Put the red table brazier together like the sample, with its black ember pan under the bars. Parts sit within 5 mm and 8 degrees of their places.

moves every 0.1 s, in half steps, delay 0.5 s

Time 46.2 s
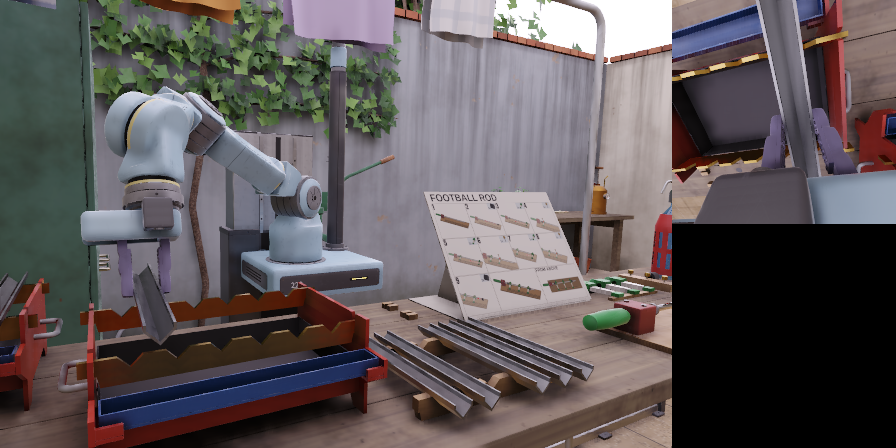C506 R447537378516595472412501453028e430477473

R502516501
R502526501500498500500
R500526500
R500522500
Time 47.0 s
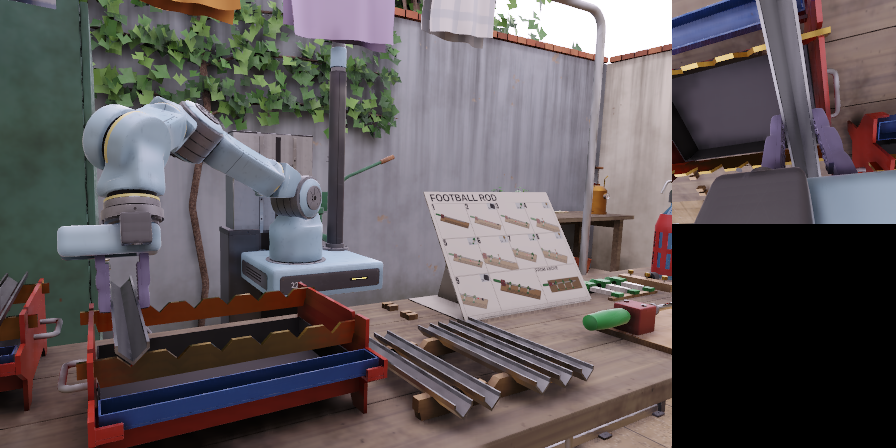C506 R443541377516595472412500453028e429480472

hold
R500500500500500500510
R500500500500500500505
hold
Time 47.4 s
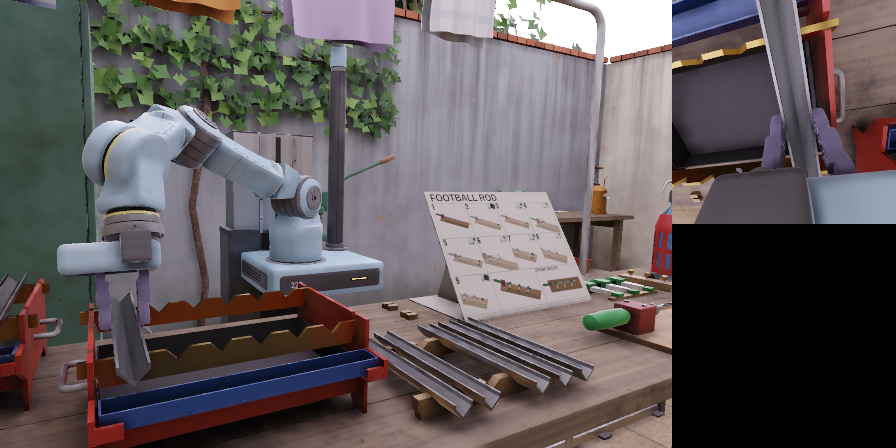C506 R443546377516595472412500452028e429482471

hold
R499488502e495498504
R498466509e493484510
R513448515500500500503
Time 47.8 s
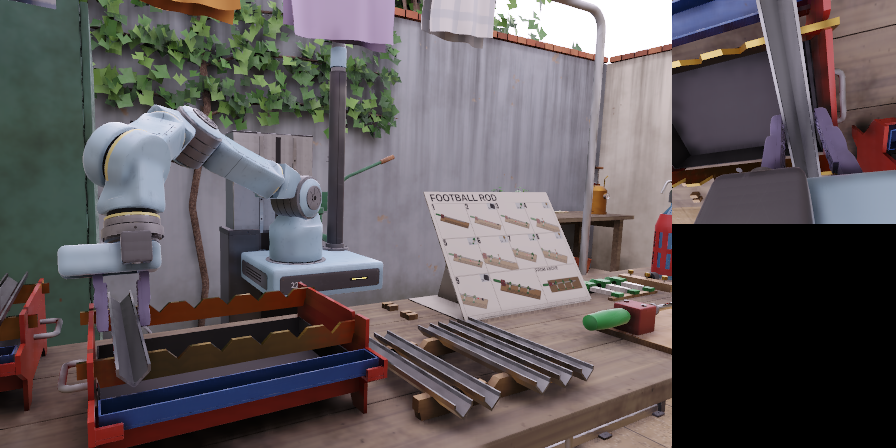C506 R443546377516595472412500453035e429482471

R543440520
R571450526
R587470531502500501500
R595488534503500502500e528460506
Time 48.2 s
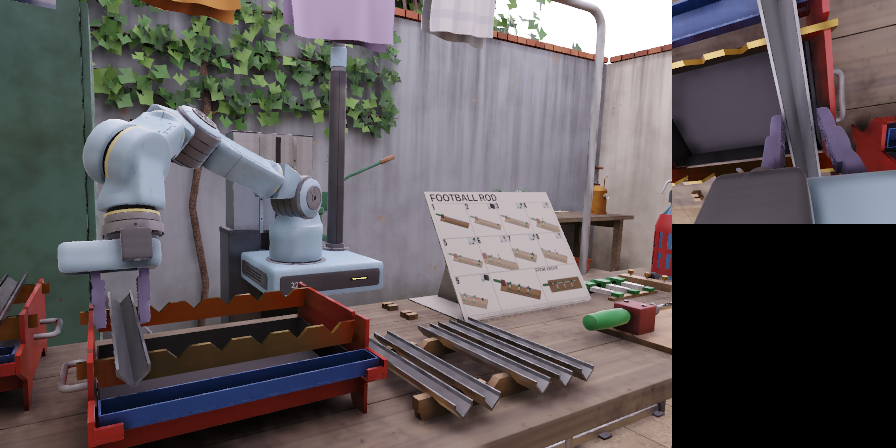C506 R443544377516595472412501453033e429482471

R599502535506500502500e530470503
R596508536e534474498
R599510535503500502500e540476497
R596510536e542480494
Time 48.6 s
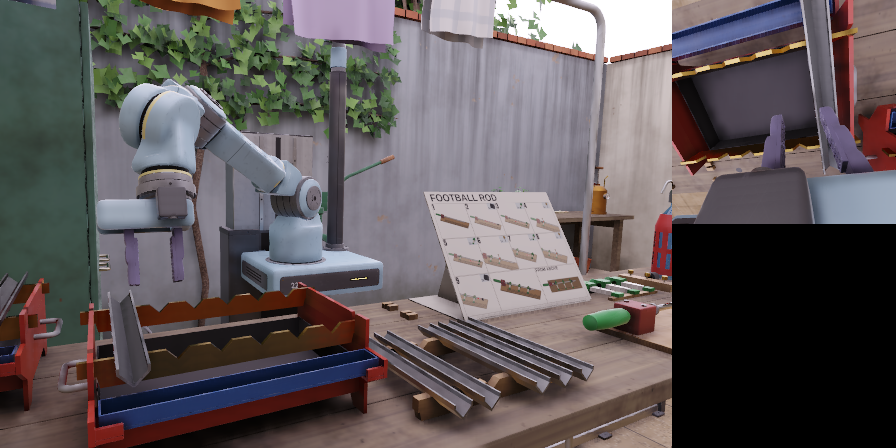C506 R454532382515595472412500453036e430472475

R599510535502500501500e545482494
R598510537504500501500
R599510535
R597512534502500501500
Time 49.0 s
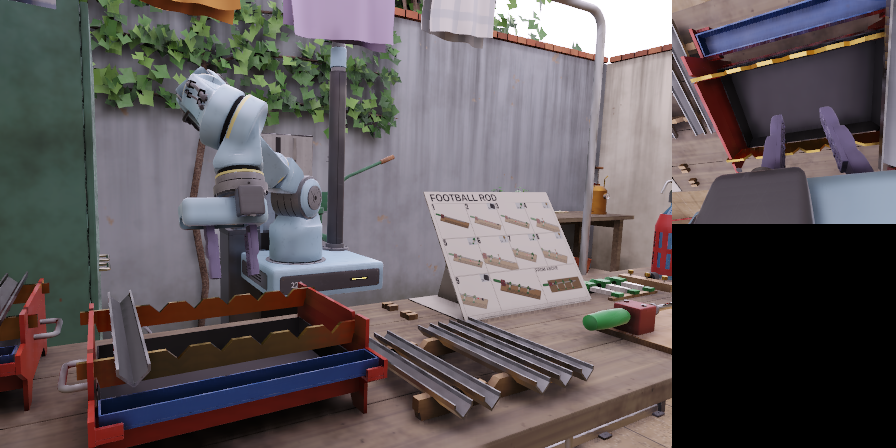C506 R476533390514596475412500453036e437464476

R596510536503500502500e557494491
R599510538e558498489
R599512535503500500500e560500490
R597512534502500501500e564502491
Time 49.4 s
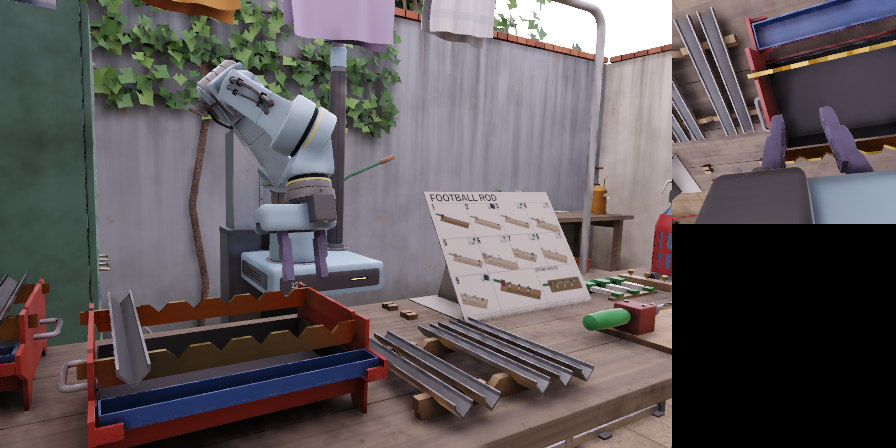C506 R498535398513596477412500453036e447460475

R597512534503500502500e567506491
R596518536503500502500e570512491
R592526535504502501500e570516491
R590540533504500501500e570526488
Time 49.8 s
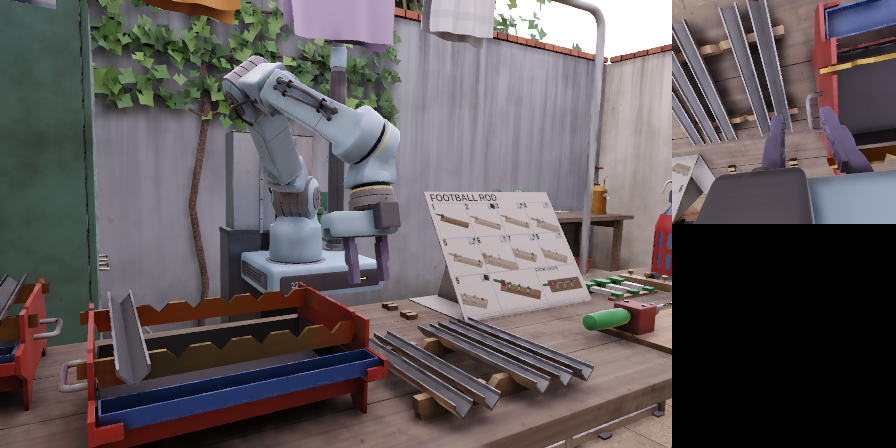C506 R520537406512597478412500453036e460458473

R581556529502500501500e565536484
R561572522
R539578512
R518562506
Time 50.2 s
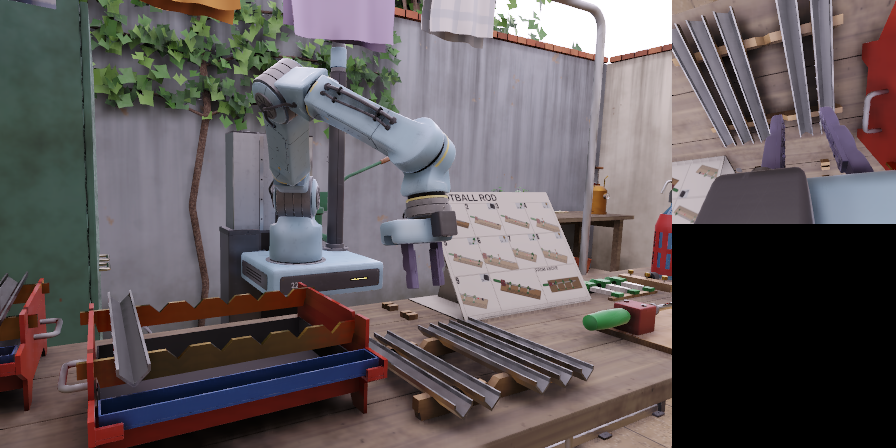C506 R541541413510598480412500453036e475460471

R506530502
hold
hold
R502518497
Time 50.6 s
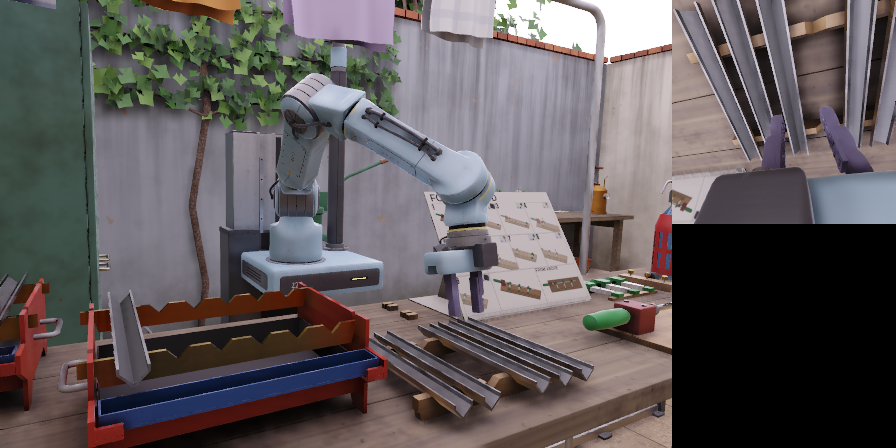C506 R557554419509598482411500454036e489467468

R503534492
R502538491
R498526493
R498514496
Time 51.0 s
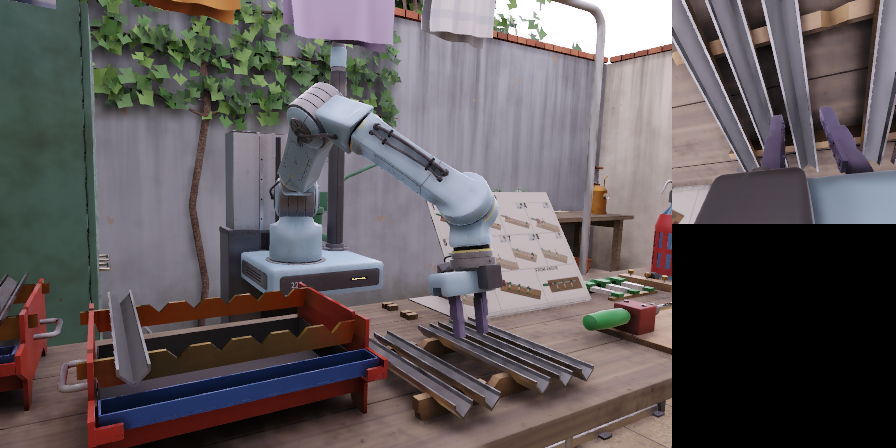C506 R558561419509598482411500454036e492471466

hold
hold
hold
R500500500500500500464
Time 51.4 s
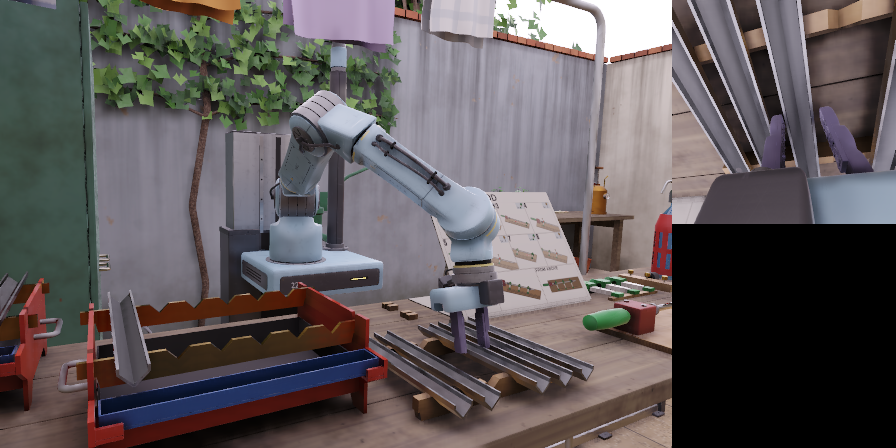C506 R558567418510598482411500454036e493475465

hold
hold
hold
hold
hold
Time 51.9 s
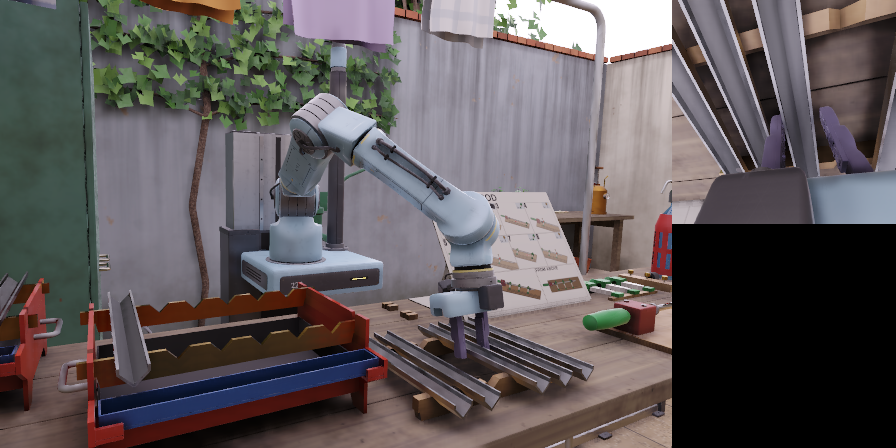C506 R558568418510598482411500454036e494477464

R500490500
R500472500e490488503
R497448500
R492426497
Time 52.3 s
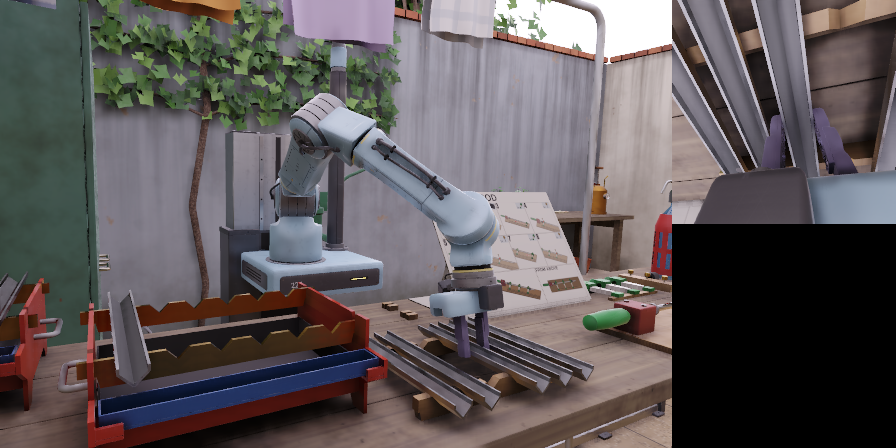C506 R558568418510598482411500454028e494476464

R480412493
R460408487
R440420480e448458516
R421434472e436468512
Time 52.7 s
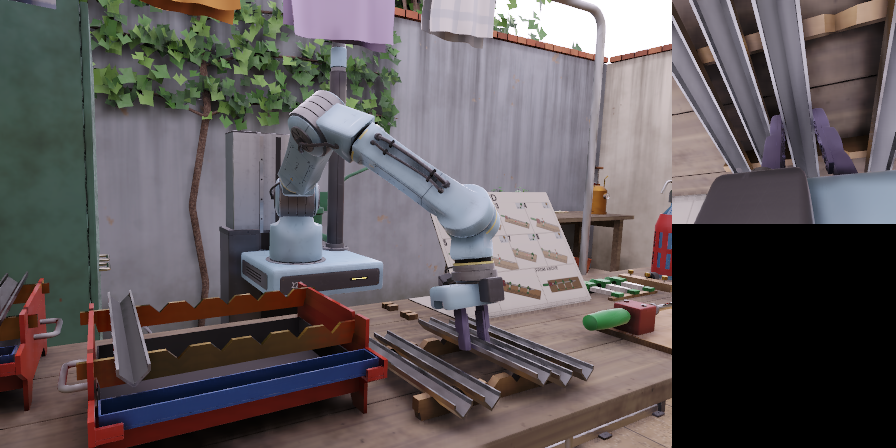C506 R558564418510598482411500454028e493475464

R409458468502500501500e436480509
R403474466
R398486465502500501500
R398492465502498501500
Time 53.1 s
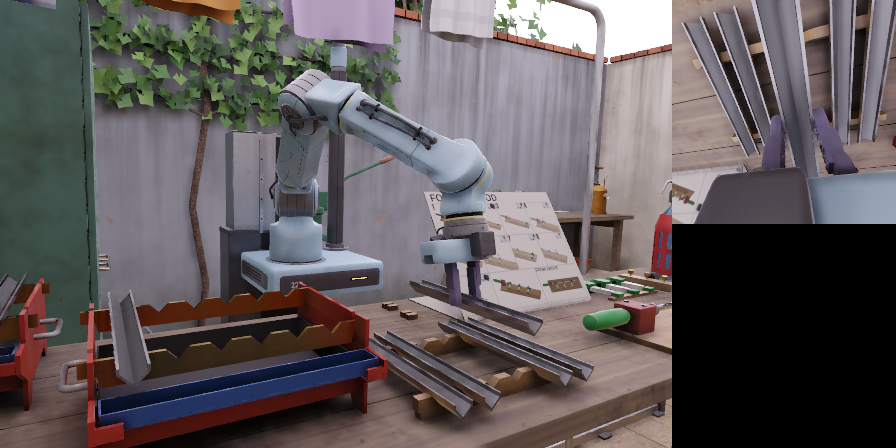C506 R552545415510598482411500454028e488465469

R397494464502500501500
R397494464502500501500e439510501
R397496464502500501500
R397496464502500501500
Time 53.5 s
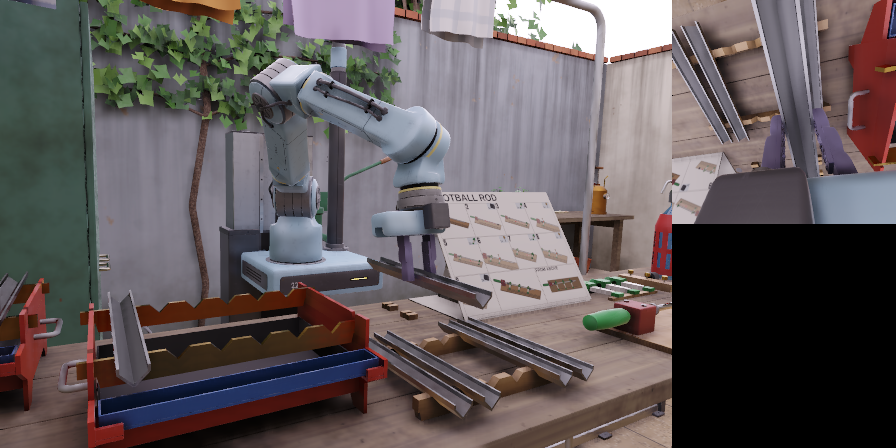C506 R532537408509598482411500454028e473460471

R398496465
R395496466502500501500
R398496465e457524497
R399496464502500501500
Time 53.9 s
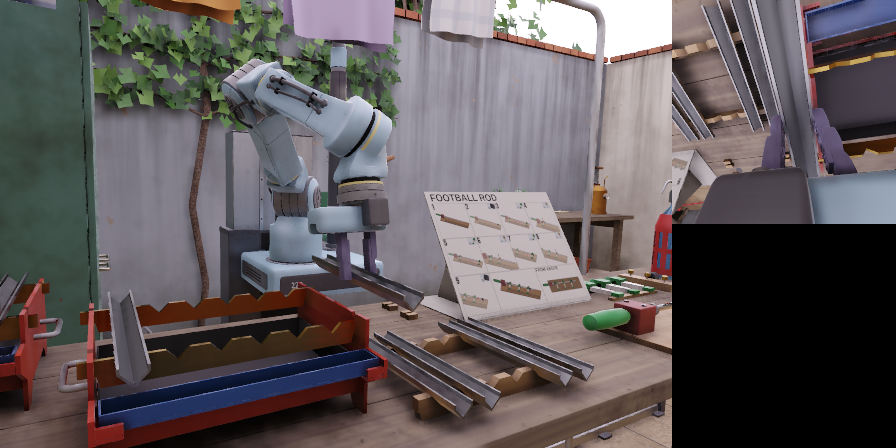C506 R509535401509598484412500453028e460460472

R397498464
R398500465502500501500
R404510467
R417522470
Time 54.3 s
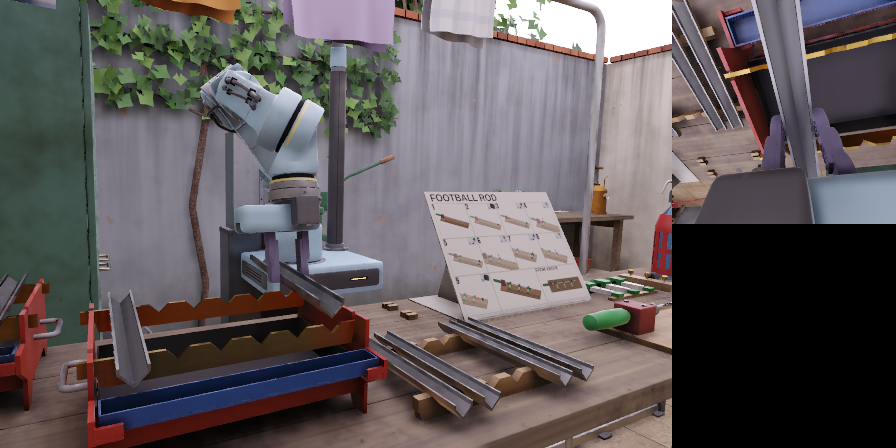C506 R486535393508599485412500453028e450463472

R445522480
R475512493
R496502499
hold
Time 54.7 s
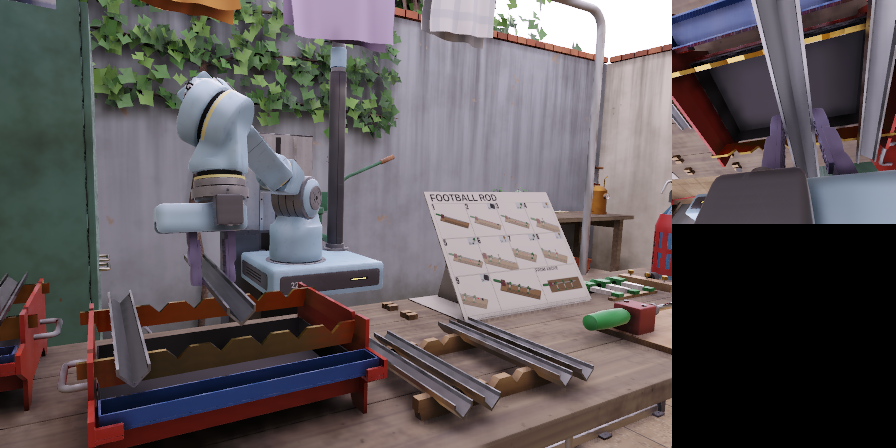C506 R463535385507599487412500453028e443469471

hold
R501512498
R501524498501500498500
R501526498e491520496
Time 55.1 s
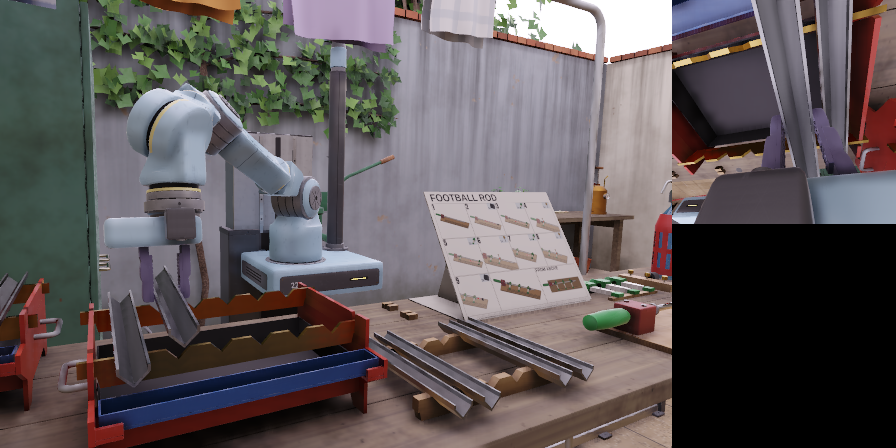C506 R453538382507599487412500453028e440476469

R500520500
R499520502
R500518500
R500510500
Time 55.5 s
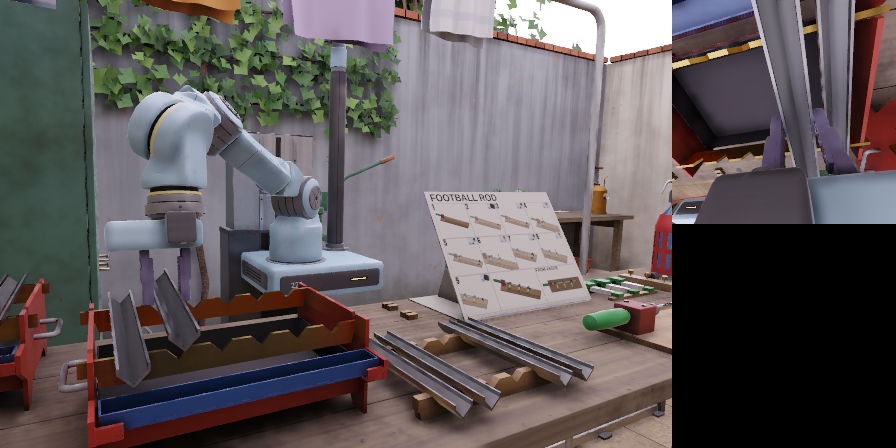C506 R454540382507599487412500453028e440476469

hold
hold
R500502500500500500510
R500502500500500500505
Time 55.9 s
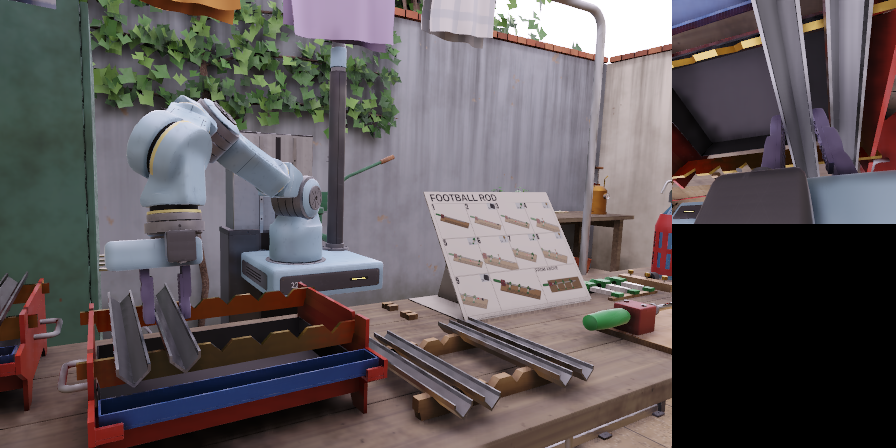C506 R454545382508599487412501453028e438479468

hold
hold
R500486503
R502464504
R523452510500500500503
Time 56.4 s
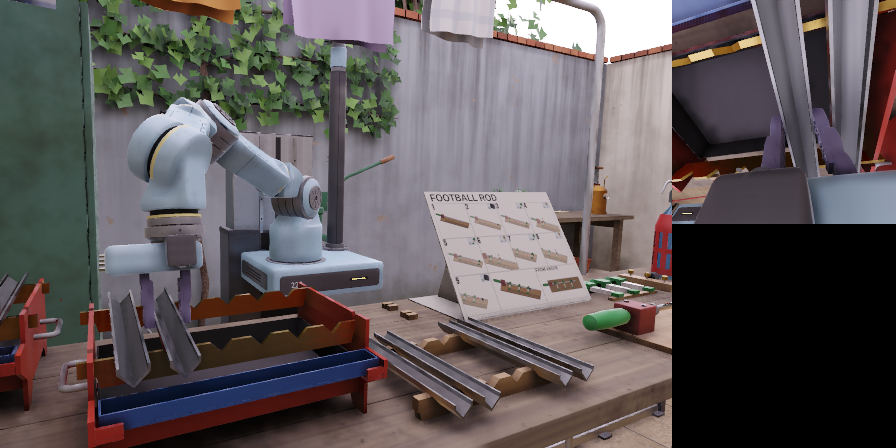C506 R454546382508599487412501453029e438480468

R557456518
R585464524502500501500
R595478530505500504500
R603492530508500503500e544476498
